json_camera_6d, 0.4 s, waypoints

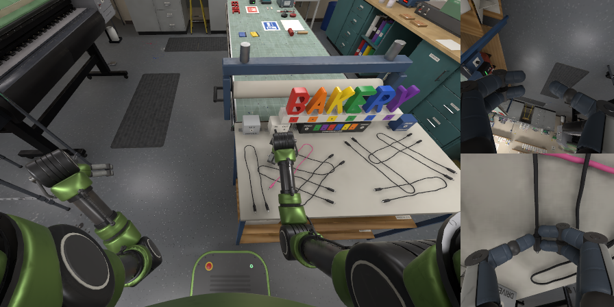R 217 24 891, -8 54 84, -46 73 -51, 5, tips 0 -12 128, 12 10 130, -12 10 130. L -483 73 663, 11 10 99, -98 20 9, 31, tips 0 25 130, 12 -24 131, -12 -24 131. Base. Head 0 55. Camera 750, 0 -57 -82
{"right": {"position": [0.217, 0.024, 0.891], "rotation": [0.885, 0.425, -0.187, -0.458, 0.726, -0.513], "gripper": 0.005, "thumb": [0.000, -0.012, 0.128], "index": [0.012, 0.010, 0.130], "middle": [-0.012, 0.010, 0.130]}, "left": {"position": [-0.483, 0.073, 0.663], "rotation": [0.184, 0.975, -0.122, -0.976, 0.196, 0.090], "gripper": 0.031, "thumb": [0.000, 0.025, 0.130], "index": [0.012, -0.024, 0.131], "middle": [-0.012, -0.024, 0.131]}, "base": [0.000, 0.000, 0.000], "head": [-0.001, 0.960]}

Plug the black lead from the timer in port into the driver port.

{"right": {"position": [0.218, 0.020, 0.885], "rotation": [0.885, 0.426, -0.188, -0.458, 0.726, -0.513], "gripper": 0.000, "thumb": [0.000, -0.009, 0.127], "index": [0.012, 0.007, 0.129], "middle": [-0.012, 0.007, 0.129]}, "left": {"position": [-0.483, 0.073, 0.663], "rotation": [0.184, 0.975, -0.122, -0.977, 0.196, 0.090], "gripper": 0.032, "thumb": [0.000, 0.025, 0.129], "index": [0.012, -0.024, 0.130], "middle": [-0.012, -0.024, 0.130]}, "base": [0.000, 0.000, 0.000], "head": [-0.001, 0.960]}
